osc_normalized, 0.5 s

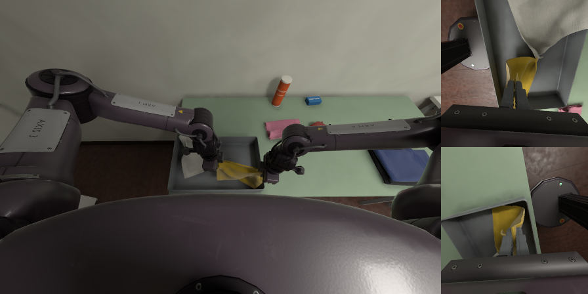R 317 -190 221, 7 3 -100, -99 15 -6, 5. L 355 23 243, 4 -11 -99, 99 -15 6, 3. Base. Head 0 62. Camera 120 -1 851, 47 0 -88, 0 -100 0

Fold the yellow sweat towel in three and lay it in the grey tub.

[0.099, -0.011, -0.164, -0.001, 0.028, -0.007, 0.99, 0.114, -0.016, -0.184, -0.006, 0.025, -0.007, 1.00, 0.000, 0.000, 0.000, 0.000, 0.000]
